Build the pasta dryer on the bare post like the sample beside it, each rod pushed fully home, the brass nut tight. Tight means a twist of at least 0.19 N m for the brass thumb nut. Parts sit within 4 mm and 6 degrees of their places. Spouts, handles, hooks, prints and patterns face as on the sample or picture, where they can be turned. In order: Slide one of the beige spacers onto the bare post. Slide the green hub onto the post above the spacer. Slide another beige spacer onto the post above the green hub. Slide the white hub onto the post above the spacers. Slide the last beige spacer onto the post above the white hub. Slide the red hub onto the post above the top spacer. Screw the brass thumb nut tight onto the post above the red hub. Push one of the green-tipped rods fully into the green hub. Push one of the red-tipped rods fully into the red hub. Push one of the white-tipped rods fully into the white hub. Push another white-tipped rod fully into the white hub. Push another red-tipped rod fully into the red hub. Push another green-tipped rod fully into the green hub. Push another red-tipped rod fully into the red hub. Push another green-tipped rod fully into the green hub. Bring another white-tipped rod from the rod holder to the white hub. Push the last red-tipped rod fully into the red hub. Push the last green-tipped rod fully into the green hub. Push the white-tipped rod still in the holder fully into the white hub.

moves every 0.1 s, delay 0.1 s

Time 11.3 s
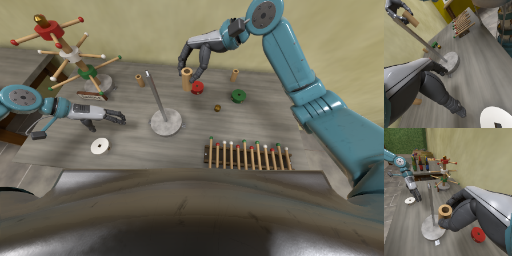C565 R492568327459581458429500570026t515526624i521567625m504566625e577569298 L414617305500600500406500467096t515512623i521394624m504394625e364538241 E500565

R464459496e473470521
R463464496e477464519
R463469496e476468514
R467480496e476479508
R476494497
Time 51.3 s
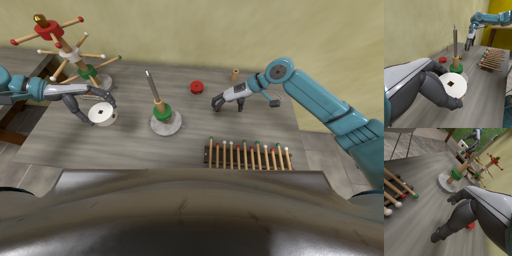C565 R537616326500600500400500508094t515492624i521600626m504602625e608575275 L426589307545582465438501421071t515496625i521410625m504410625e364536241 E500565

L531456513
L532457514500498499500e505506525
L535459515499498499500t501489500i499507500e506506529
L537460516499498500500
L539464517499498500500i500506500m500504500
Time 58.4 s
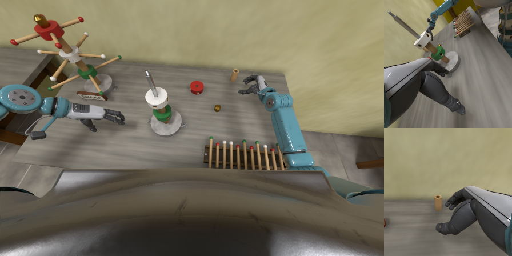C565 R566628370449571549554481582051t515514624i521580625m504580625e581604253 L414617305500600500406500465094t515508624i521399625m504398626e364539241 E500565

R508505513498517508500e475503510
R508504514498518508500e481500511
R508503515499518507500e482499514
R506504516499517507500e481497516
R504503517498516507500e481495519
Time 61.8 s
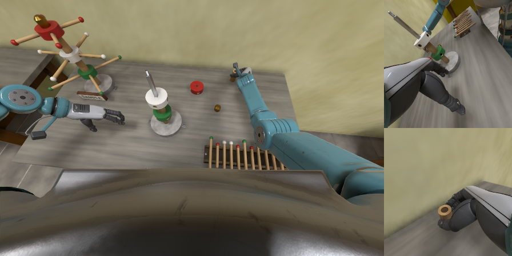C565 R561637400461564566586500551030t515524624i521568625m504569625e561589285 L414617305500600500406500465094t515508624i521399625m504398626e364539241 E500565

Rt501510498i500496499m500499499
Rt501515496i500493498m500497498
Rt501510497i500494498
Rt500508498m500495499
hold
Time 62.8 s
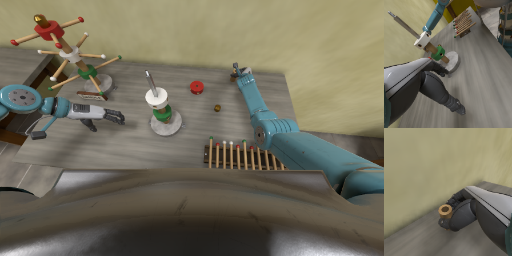C565 R561637400461564566586500551026t515527624i521566625m504569625e561589285 L414617305500600500406500465094t515508624i521399625m504398626e364539241 E500565

R500489499
R498479498
R491471493500496500500
R483466487500491500500e520512483
R476466481500487500500t501510498m500495499e535509483
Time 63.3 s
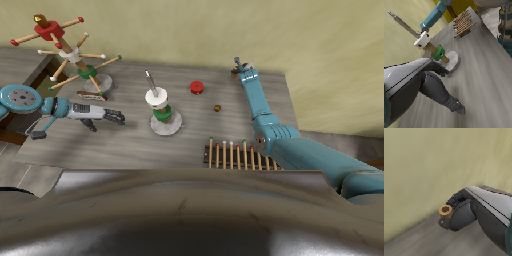C565 R558627398459564565584500554026t515527624i521566625m504569625e562592282 L414617305500600500406500465094t515508624i521399625m504398626e364539241 E500565

R470468477500485501500t501511497i499493498e536505485
R467470474500484501500t502513497i499492498m500494498e528503487
R466470474500483500500t502514497
R467471474500483500500i500491498m501494498
R468471475500483501500
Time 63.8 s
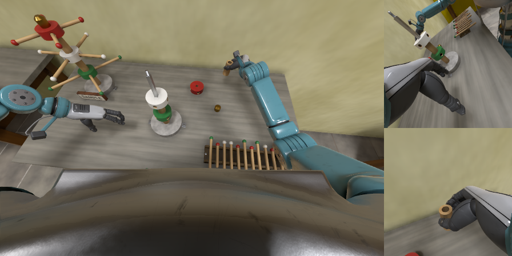C565 R541610384443564551566500575025t516527624i521566625m504569625e577596274 L414617305500600500406500465094t515508624i521399625m504398626e364539241 E500565

R468470475500483501500
R467469475500484500500
R467470475500484500500
R467470476500483500500
R467470476500483501500e506490512
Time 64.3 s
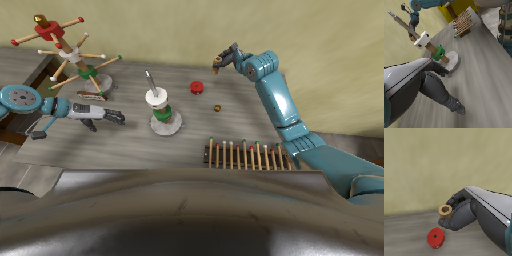C565 R523594369430564532541500591025t516527624i521566625m504569625e582594274 L414617305500600500406500465094t515508624i521399625m504398626e364539241 E500565

R467470476500483501500
R467470475500484500500
R467470475500484500500
R466471475499484500500t501512497i499494498
R466470476499483500500t501513497i499493498
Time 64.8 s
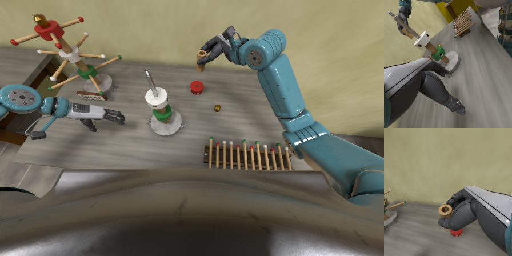C565 R505578355424564509512500599025t516527624i521566625m504569625e582589281 L414617305500600500406500465094t515508624i521399625m504398626e364539241 E500565

R466470476500483501500t500509498i499495499m500495499e490484520
R467470475500484501500t500511497i500494498m500495498e492481520
R467470475500484500500t501513497i500493498m500494498
R466470476500484500500t501514496i500491498m500493498
R465471475500483500500t501512497i500493499m500494498e483477521
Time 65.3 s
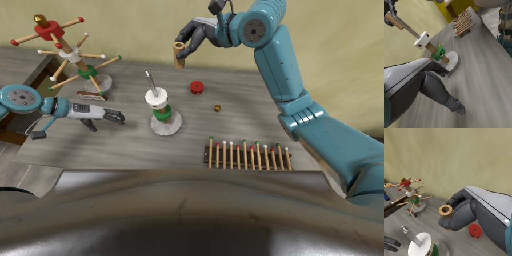C565 R487562340425564486481500598025t515527624i521566625m504569625e576580291 L414617305500600500406500465094t515508624i521399625m504398626e364539241 E500565

R465471475500484501500t501510498i500495499m500495498e488471522
R467474476500484501500e492466521
R469478477500485500500t501512497i499493498m500494498e494465518
R476488483500489500500t501514496i499492498e494477511
R484498489499493501500
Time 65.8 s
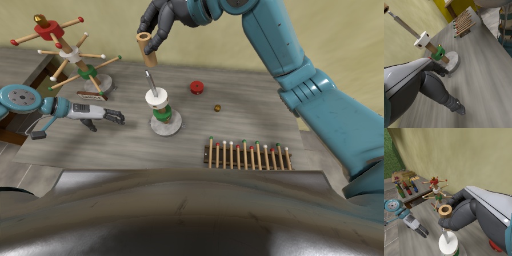C565 R470548326432565465454500589025t515527624i521566625m504568625e569564302 L414617305500600500406500465094t515508624i521399625m504398626e364539241 E500565

R492501494499496501500t501512497i500494498
Rt501509498i500495499m501495499
hold
Rm500495498
Rt500509498
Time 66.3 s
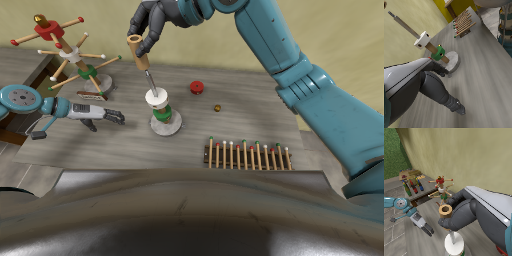C565 R467548324434564461450500586026t516527624i521567625m504569625e567562303 L414617305500600500406500465094t515508624i521399625m504398626e364539241 E500565

hold
hold
R500503500502500499500
R500506500503500498500
R500508500503500498500
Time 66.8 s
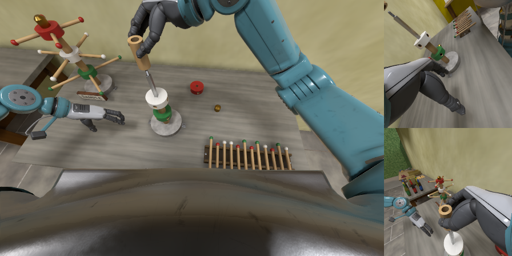C565 R467549324434565462450499586026t515527624i521566625m504569625e567563303 L414617305500600500406500465094t515508624i521399625m504398626e364539241 E500565

R500510500503500499500
R500514500
R500516500
R499517500
R499519499
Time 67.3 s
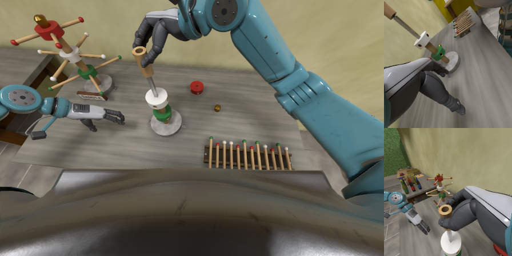C565 R467556324435567464450497586026t515527624i521566625m504569625e568566302 L414617305500600500406500465094t515508624i521399625m504398626e364539241 E500565

R500525499
R501531500
R500536500
R500536500
R500528500
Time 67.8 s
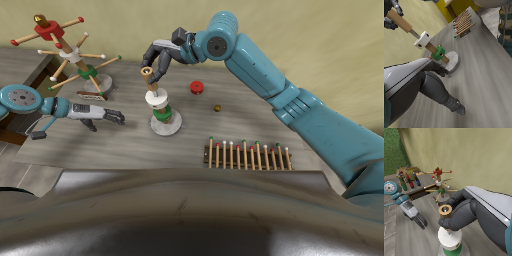C565 R466574324435567464450497586026t515527624i521566625m504569625e571576295 L414617305500600500406500465094t515508624i521399625m504398626e364539241 E500565

R500519500
R500513500
R500510500
R500506500500500499500
hold
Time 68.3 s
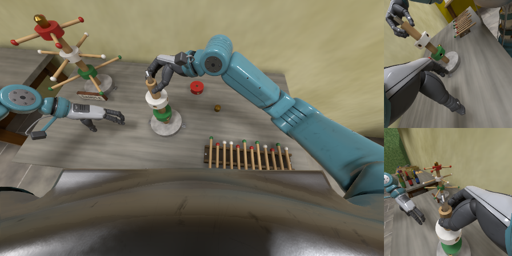C565 R466581324435567464450497586026t515527624i521566625m504569625e572579293 L414617305500600500406500465094t515508624i521399625m504398626e364539241 E500565

Rt500510497
Rt500512497i499493498m501494498
Rt500509498i500494499m501495499
R500501500t500503500i500498500m500498500
Rt500499500i500501500m499500500
Rt500499500i500502500m499501500
Rt500498500i500502500m500502500
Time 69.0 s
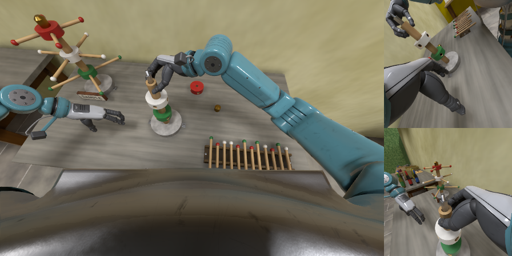C565 R466581324435567464450497586027t516526624i521567626m504569625e572579293 L414617305500600500406500465094t515508624i521399625m504398626e364539241 E500565

Rt500498500i500503500m500503500
Rt500494500i500507500m500506500
Rt500489500i500512500m500511500
Rt500485500i500515500m500515500
Rt500482500i500517500m500517500
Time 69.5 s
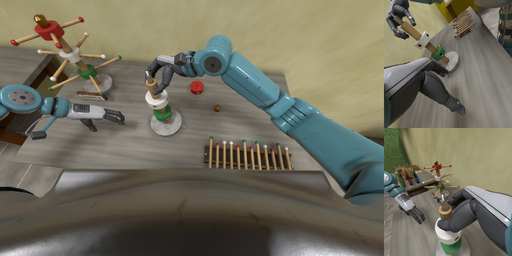C565 R466581324435568464450497586041t516520624i521575626m504576625e572579293 L414617305500600500406500465094t515508624i521399625m504398626e364539241 E500565

Rt500481500i500517500m500518500
Rt500481500i500514500m501518500
Rt500486499i500512499
Rt500493499m500506500
hold
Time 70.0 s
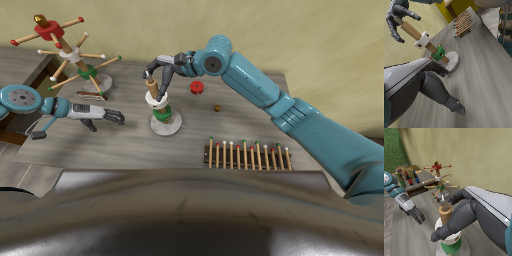C565 R466581324435567464450497586096t515490624i521602625m504604626e572579293 L414617305500600500406500465094t515508624i521399625m504398626e364539241 E500565

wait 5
R501499501
R508492504
R516485509
R521482511500501500500
R523485513500503500500
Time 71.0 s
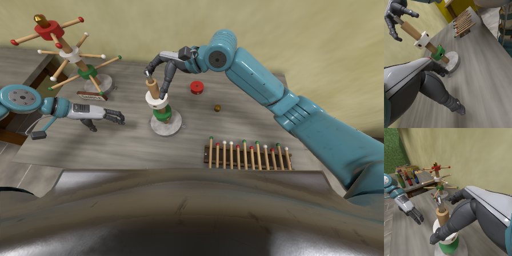C565 R470578326435568464450497586096t515490624i521604625m504605626e574578294 L414617305500600500406500465094t515508624i521399625m504398626e364539241 E500565

R523496514500508499500
R523508514499512498500
R522519514499515498500
R521525514499517498500e514510487
R520528514499518497500
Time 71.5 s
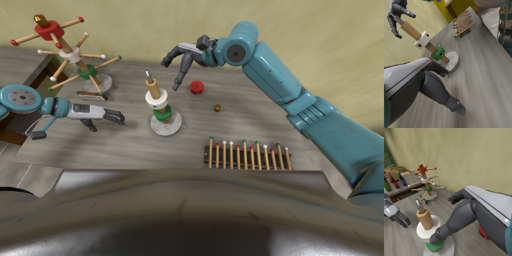C565 R482578334432569475465499594096t515490624i521604625m504605626e582578291 L414617305500600500406500465094t515508624i521399625m504398626e364539241 E500565

R520529515499519497500
R520529514499519497500
R520528514499518497500
R519528514499518497500
R519529514499519497500
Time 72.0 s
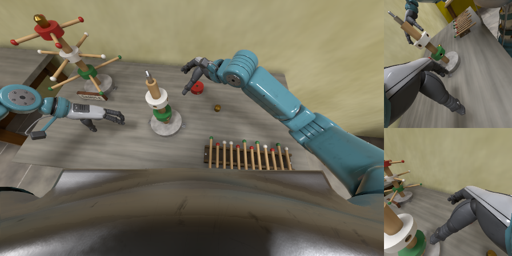C565 R493593342431572497498502600096t515490624i521604625m504605626e586585283 L414617305500600500406500465094t515508624i521399625m504398626e364539241 E500565

R519529514500519497500
R519529514500518496500
R518529514499518497500
R518528514499518497500e490510492
R518528514499518497500e489508493
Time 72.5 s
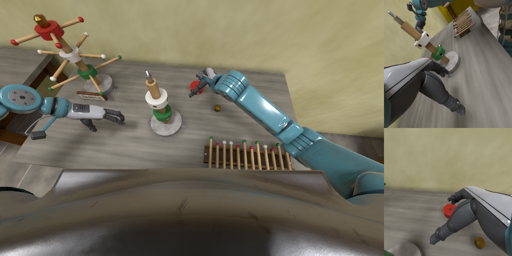C565 R503609351437576519532503595096t515490624i521604625m504605626e582593276 L414617305500600500406500465094t515508624i521399625m504398626e364539241 E500565

R519529515499519497500e486508494
R519529515499519497500
R518528515499518497500
R515527516500518497500
R512527517500516497500
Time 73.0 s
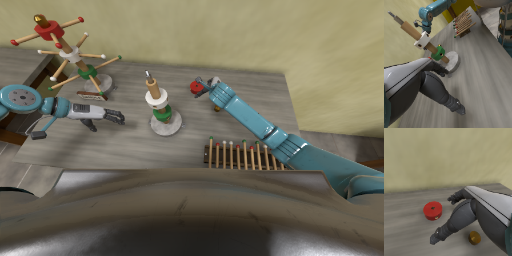C565 R514625360451579537562502578096t515490624i521604625m504605626e575597273 L414617305500600500406500465094t515508624i521399625m504398626e364539241 E500565

R505521517499512498500
R499514516499508499500
R497507509500504499500
R499502503
R500500500
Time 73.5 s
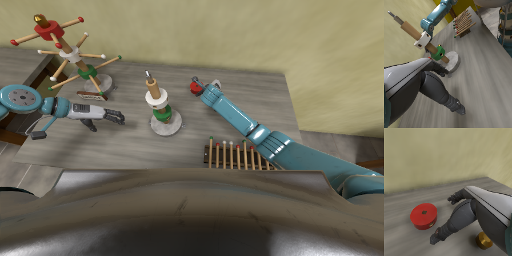C565 R517635368462581545577501564096t515490624i521604625m504605626e564597275 L414617305500600500406500465094t515508624i521399625m504398626e364539241 E500565

hold
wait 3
R492503510m500501500
R484507520t500505501i500497501m500499500
R479513525t500501500i500498500
R479519524t500504501m501500500e470480523
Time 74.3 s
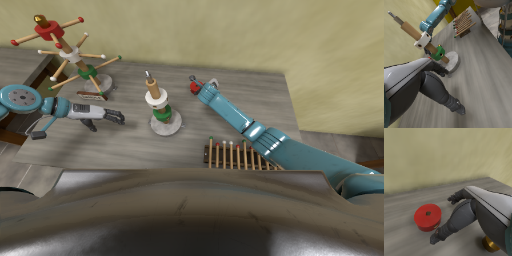C565 R513636373462581545576500564096t515491624i521603625m504605626e559595279 L414617305500600500406500465094t515508624i521399625m504398626e364539241 E500565

R483519518t500509502i500496501m500498500e476479521
R491515512t500499500i500503499e482483515
R496508506e490490507
Ri500507498
R500501500i500504499
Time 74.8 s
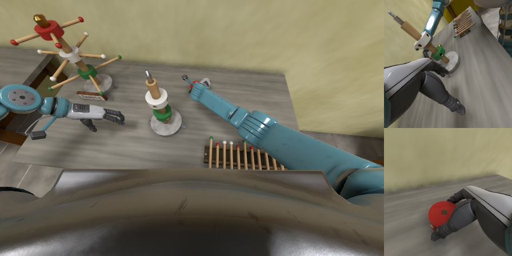C565 R506644381462581545577500564092t515494625i521598627m504603626e547586287 L414617305500600500406500465094t515508624i521399625m504398626e364539241 E500565

hold
hold
Rt500503501m500498500
Rt500509500i500494500m500493500
Rt500512500i500491500m500489500
Ri500490499m500489499
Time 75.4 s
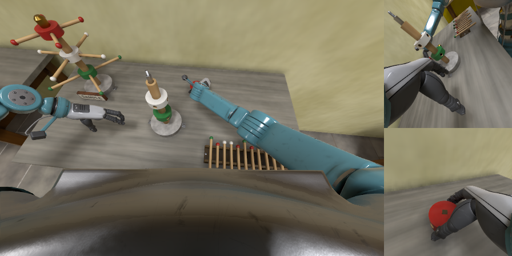C565 R506644381462581545577500564085t516498625i521597626m504598626e547586287 L414617305500600500406500465094t515508624i521399625m504398626e364539241 E500565

Rt500501500i500499500m500499500
Rt500518500i500489501m500494500
Rt502535497i499479500m500489500
Rt503543492i499471497m500483498
Rt503542492i499471497m500483498
